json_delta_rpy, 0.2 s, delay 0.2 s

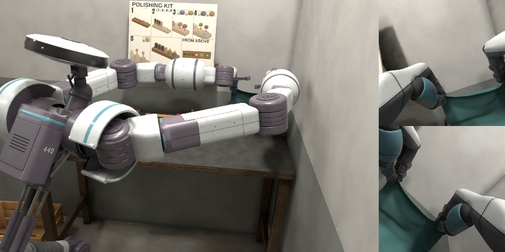R 1056 -365 1002, 54 5 -84, 74 45 50, 0, tips 20 49 154, 32 62 155, 6 62 155. L 982 -192 1004, 55 2 -83, -73 -47 -50, 0, tips 19 -48 154, 26 -64 155, 6 -62 153. Base. Camera -582 -866 1582, 78 46 -43, 52 -85 3

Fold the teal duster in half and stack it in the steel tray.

{"right": {"position": {"x": 3.2, "y": 1.0, "z": -4.8}, "rotation": {"roll": 0.4, "pitch": -0.2, "yaw": 0.0}}, "left": {"position": {"x": 3.3, "y": 1.2, "z": -4.4}}}
